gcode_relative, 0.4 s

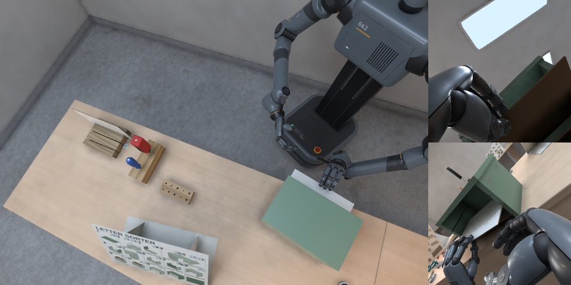R 454 58 78, -31 94 -13, 94 28 -17, 36, tips 17 21 124, 26 73 125, 6 73 124, -15 73 121. L 504 257 65, 95 30 4, -2 17 -99, 3, tips 17 -36 123, 24 -55 126, 6 -55 125, -13 -57 121. Base. Camera 886 170 1094, -14 -32 -94, -78 61 -9

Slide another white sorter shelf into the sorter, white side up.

T2 G91 G1 X40.1 Y12.6 Z-0.2 A-0.2 B0.1 C0.1 S0.0
T2 M100 (thumb) 3.5 -25.3 -11.7
T2 M100 (index) -0.8 14.9 -7.4
T2 M100 (middle) 0.0 6.7 -4.2
T2 M100 (ring) 1.4 8.4 0.1
